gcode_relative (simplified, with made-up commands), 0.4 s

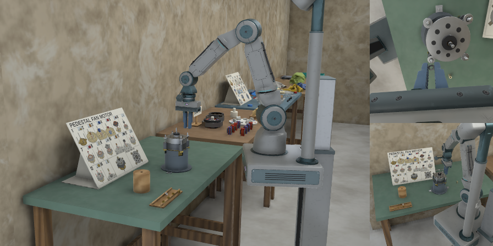R 433 -99 1023, 1 0 -100, 95 -31 1, 11. Base. Camera 305 1854 1450, 7 -98 -21, -100 -7 1

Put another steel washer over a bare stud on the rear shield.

G91 G1 X-0.4 Y-1.0 Z-18.8 A0.0 B0.0 C0.0 S9.2
